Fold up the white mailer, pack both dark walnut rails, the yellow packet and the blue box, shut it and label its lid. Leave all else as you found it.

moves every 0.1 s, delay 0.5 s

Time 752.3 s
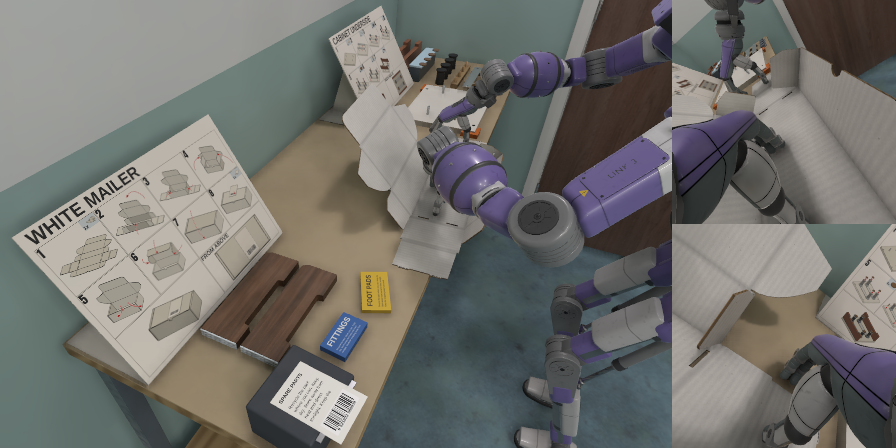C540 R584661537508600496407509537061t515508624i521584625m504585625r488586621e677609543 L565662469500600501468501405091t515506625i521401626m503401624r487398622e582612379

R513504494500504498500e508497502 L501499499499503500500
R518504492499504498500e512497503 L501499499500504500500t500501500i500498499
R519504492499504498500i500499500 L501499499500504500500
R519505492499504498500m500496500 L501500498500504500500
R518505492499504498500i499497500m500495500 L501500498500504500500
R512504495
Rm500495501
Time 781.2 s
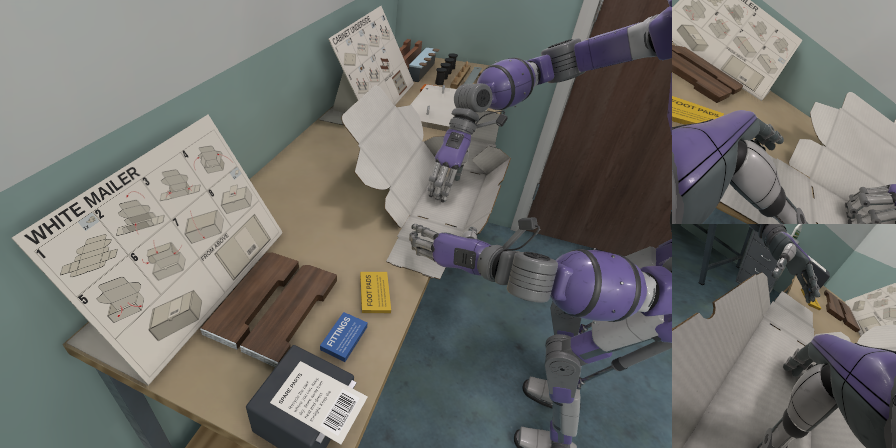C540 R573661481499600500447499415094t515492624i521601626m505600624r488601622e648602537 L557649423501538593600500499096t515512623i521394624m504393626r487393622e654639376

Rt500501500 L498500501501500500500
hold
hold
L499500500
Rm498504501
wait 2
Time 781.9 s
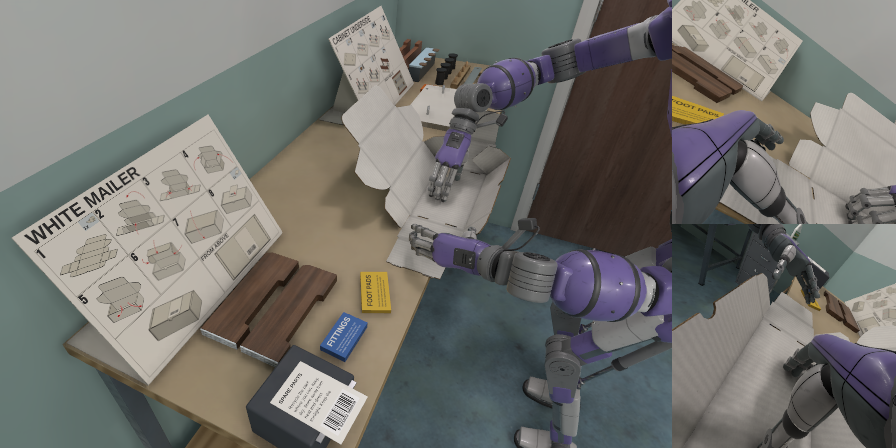C540 R573661481499600499447499415093t515492624i521601626m504600625r488601622e648602538 L556649423501537593600500499096t515512623i521394624m504393626r487393622e654639376

hold
Lt500501500i500499500
Rm498504501 Lt500506498i500493497m500496498r500498499
Lt500514493i500489493m500488493r500492496
Rm498505501 Lt500520488i500481488m500483488r500484490
Lt502518486i500483486m500484487r500482487
Lt500511489r501488490
Lt500505494i500493493m500492493r500493494
Li500497497r500494495
hold
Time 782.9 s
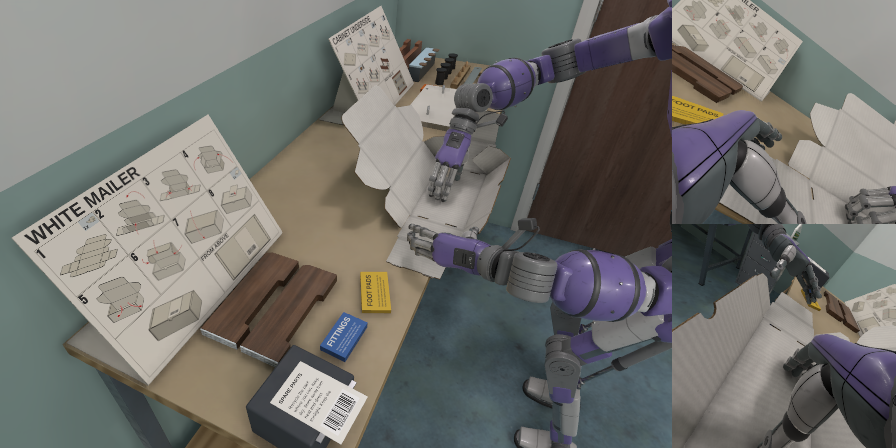C540 R573661482499600499447499415093t515493624i521601626m504600625r488601622e648602538 L556649423501537593600500499096t515521619i521387621m504386622r487388619e654639376

Le499498491
Le498493473
Rm497506500 Le496487458
Le493483453
L499500500500500500500e490481454
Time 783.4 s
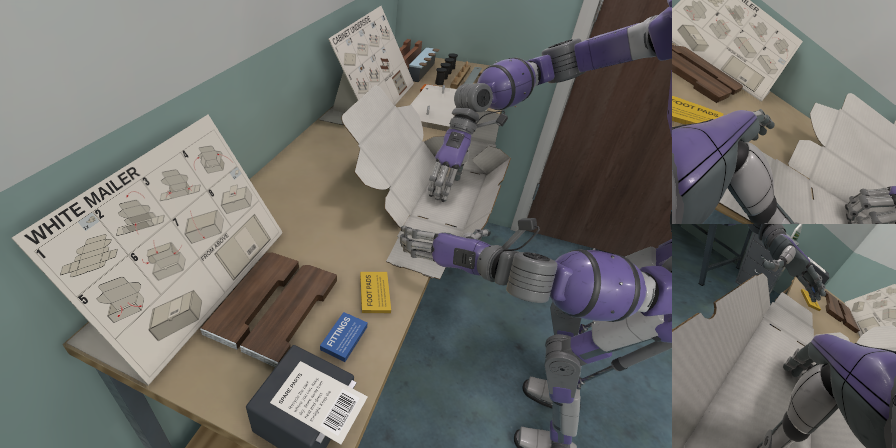C540 R573661482499600499447499415093t515493624i521601626m504601625r488601622e648602538 L556649423501537593600500499096t515536607i521371607m504370608r487371606e654639376

Le486479457
Rt500499500 Le483476458
Le480474461
Le478473465
Le476473469
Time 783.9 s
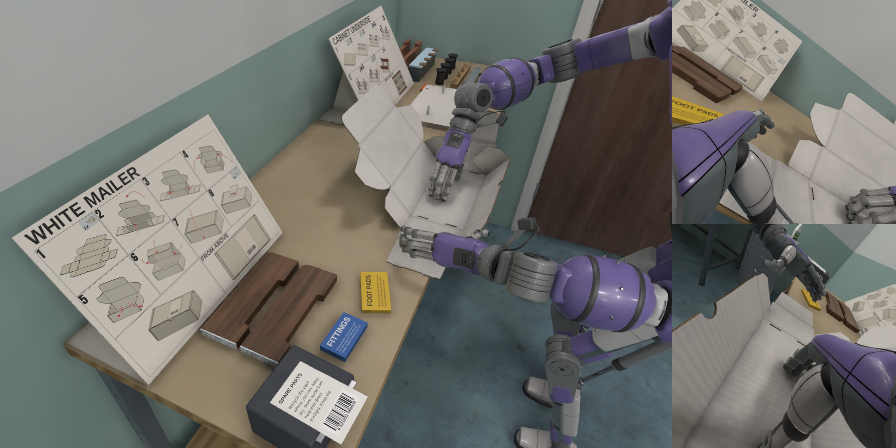C540 R573661482499600499447499415093t515493624i521601626m504601625r488601622e648602538 L556649423501537593600500499096t515536606i521371607m504370608r487369604e652634361

Le475473474
Rt501500500m498506501 Le477476480
L500504502e486486489
L504510506501498500500e499501501
L507514509502497500500
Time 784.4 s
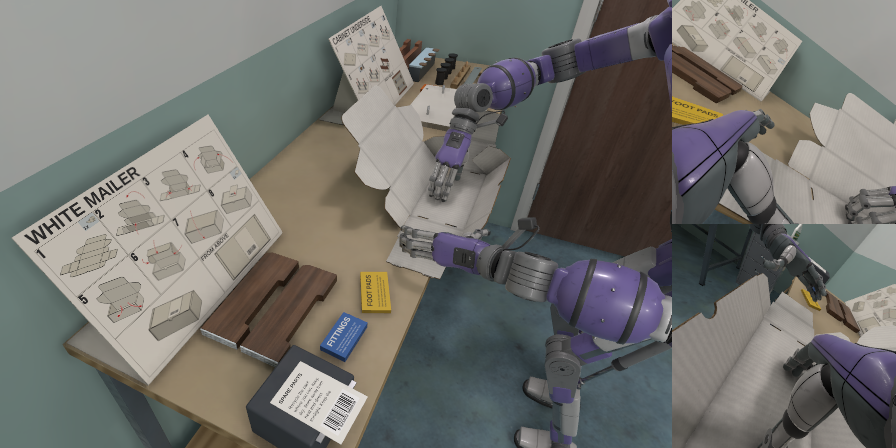C540 R573661482499600499447499415094t515492624i521601626m504601625r488601622e648602538 L556649423501537593600500499096t515536606i521371607m504370608r487369604e643622341

L509515511503496500500
L502513512502497500500
L487507512501497500500
Rm499505500 L475502512500498500500
L471501512500498499500
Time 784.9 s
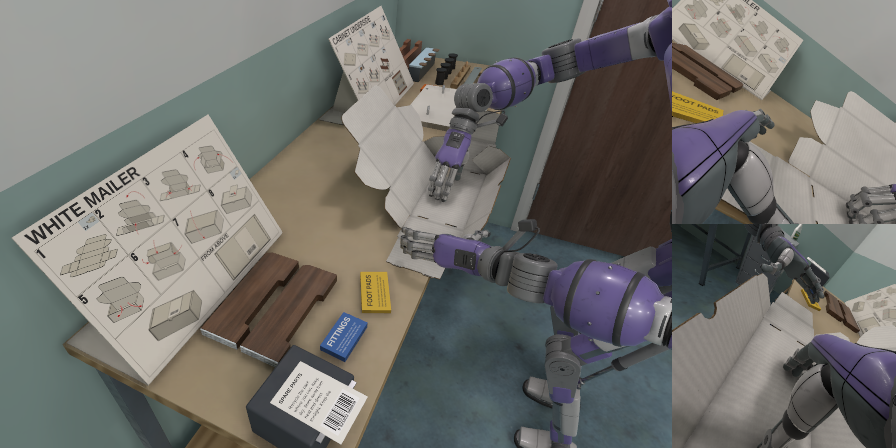C540 R573661482499600499447499415094t515492624i521601626m504601625r488601622e648602538 L558651424500536593600500500096t515536606i521371607m504370608r487369604e635614333

L471500513500496499500
L473501514500494500500
Rt499501500 L478500518500490501500
L489501524500487500500
L502502525499485499500
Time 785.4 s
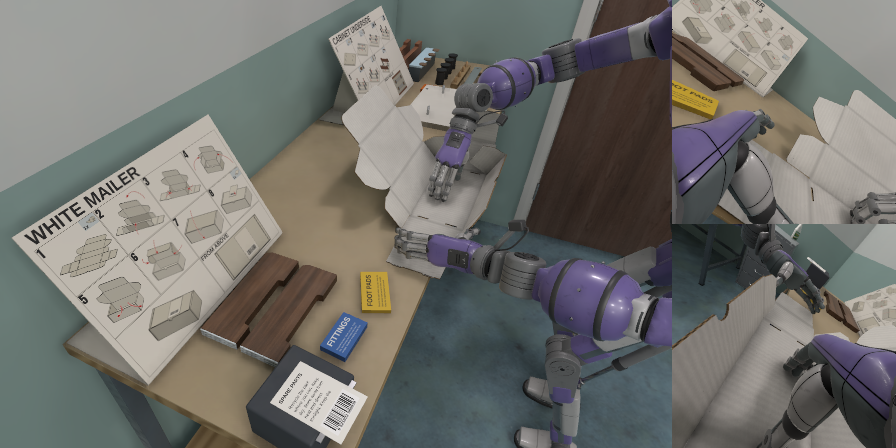C540 R573661482499600499447499415094t515492624i521601626m504601625r488601622e648602538 L553655431495534594600500505096t515536606i521371607m504370608r487369604e632618337

L515502523499486499500
L524502516499488500500
L528501510500491500500
Rm499503501 L529501506500492500500
L531501503500493500500
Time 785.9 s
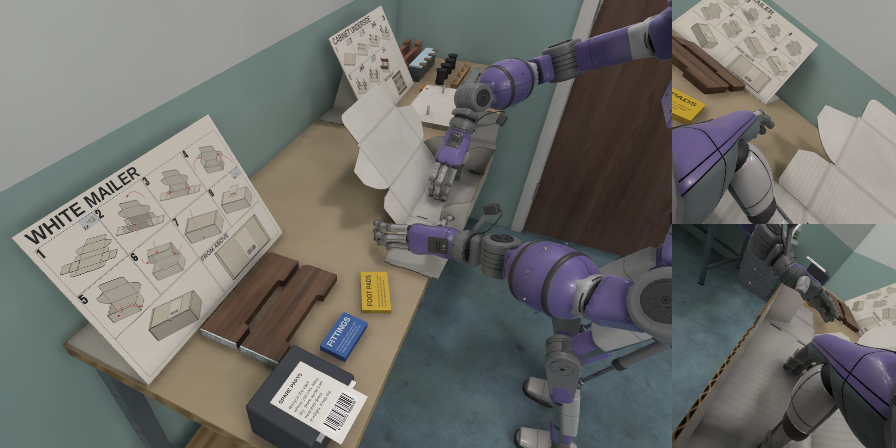C540 R573661482499600499447499415094t515493624i521601626m504602625r488601622e648602538 L543655440481533592598500520096t515537606i521371607m504370608r487369604e611613340

L525501501500495500500t500501499
L514501500
L503501500
Rm500502501 Lt499502499
hold
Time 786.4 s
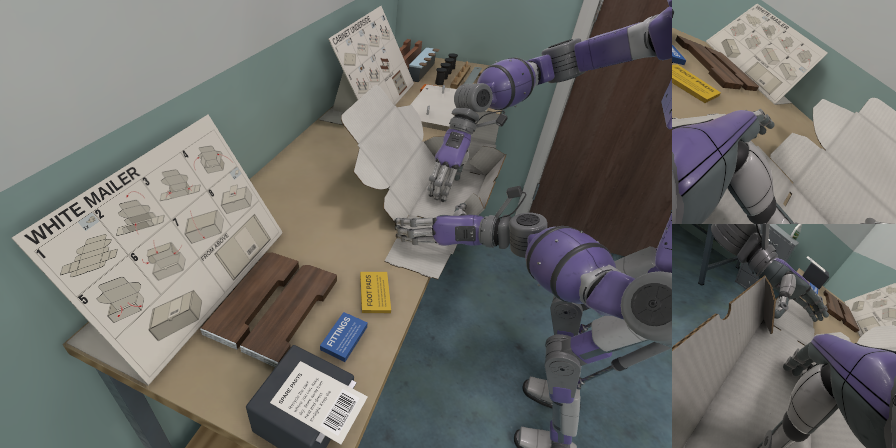C540 R573661482499600499447499415094t515493624i521601626m504602625r488601622e648602538 L554655445464534587593500538096t515535607i521371607m504370608r487369604e615620346

hold
hold
Rm499502501 Lt499501498
Lt498501498
hold
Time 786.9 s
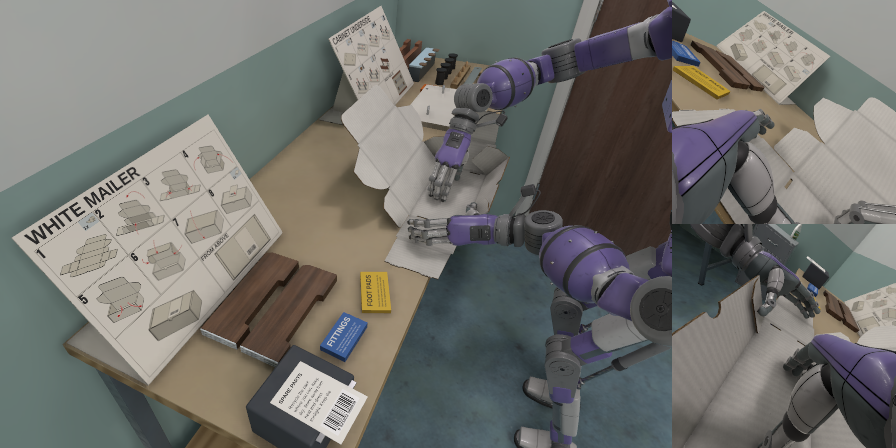C540 R573661482499600499447499415094t515493624i521601626m504602625r488601622e648602538 L560656445462534586591500541096t516536607i521371607m504370608r487369604e620622346

Rm499501501 L495500500500501500500
L485500499500505500500
Rm500501501 L477499497500508500500
L475499495500509500500
L477499493500510500500
L479500490500512500500t501500500
